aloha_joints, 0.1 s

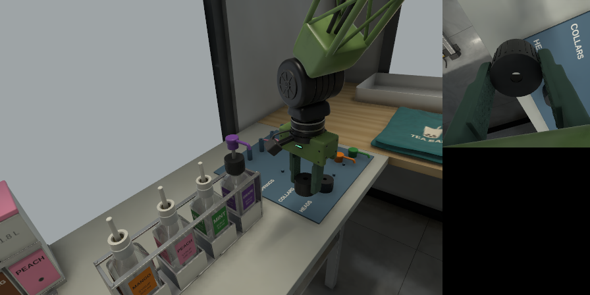R joints 10 33 111 0 36 -104, 769 -124 116, 0 0 -100, 100 8 0, 45. Torso joints 543. Base. Camera 440 237 500, 78 -39 -49, -51 -85 -13
[0.172, 0.570, 1.944, -0.007, 0.624, -1.818, 0.43, 0.543, 0.000, 0.000, 0.000]

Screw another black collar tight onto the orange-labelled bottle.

[0.102, 0.520, 1.954, 0.010, 0.668, -2.018, 0.36, 0.543, 0.000, 0.000, 0.000]
